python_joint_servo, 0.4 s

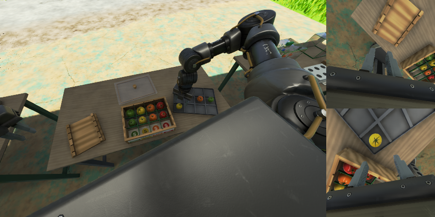R joints 92 47 -117 124 -68 -13 40, 402 -312 137, 1 0 -100, -83 -56 -1, 60. L joints 123 51 -124 117 -74 15 -5, 461 369 308, 0 0 -100, 40 -92 0, 26. Torso joints 851. Base. Head -28 59. Camera 110 -32 710, 45 -23 -86, -46 -89 0
right.servo_j([1.610, 0.829, -2.036, 2.170, -1.186, -0.225, 0.699])
right.gripper.move(0.060)
left.servo_j([2.152, 0.882, -2.169, 2.038, -1.294, 0.260, -0.080])
left.gripper.move(0.026)
torso.move(0.851)
base.move(0.000, 0.000, 0.000)
head.move(-0.481, 1.038)

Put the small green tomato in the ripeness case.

right.servo_j([1.636, 1.110, -2.057, 2.105, -1.182, -0.193, 0.359])
left.servo_j([2.154, 0.882, -2.169, 2.037, -1.295, 0.262, -0.081])
torso.move(0.850)
